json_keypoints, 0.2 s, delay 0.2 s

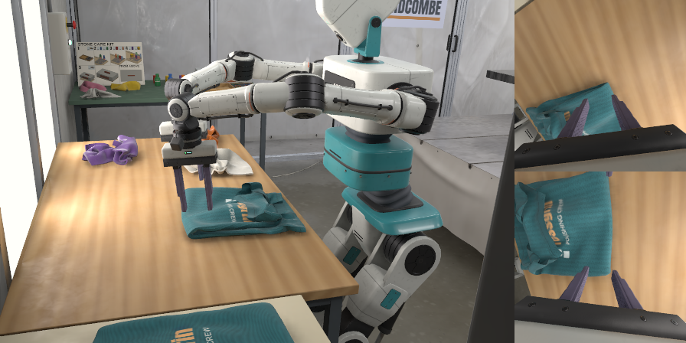R 546 -112 87, -11 0 -99, 96 -27 -10, 55. L 558 101 87, -11 0 -99, 96 -27 -10, 55. Base. Camera 730 1274 606, -25 -91 -34, -96 26 3
{"right": {"points": [558.2, -112.6, 206.8, 509.7, -102.3, 91.3, 581.4, -122.5, 83.7]}, "left": {"points": [570.3, 101.3, 206.2, 593.5, 90.9, 83.1, 521.9, 111.2, 90.7]}, "base": [0.0, 0.0, 0.000]}

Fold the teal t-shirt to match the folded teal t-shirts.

{"right": {"points": [573.6, -105.8, 183.5, 518.3, -105.1, 70.6, 592.3, -107.1, 59.2]}, "left": {"points": [587.6, 98.4, 184.2, 607.0, 97.0, 60.1, 533.1, 98.9, 71.0]}}
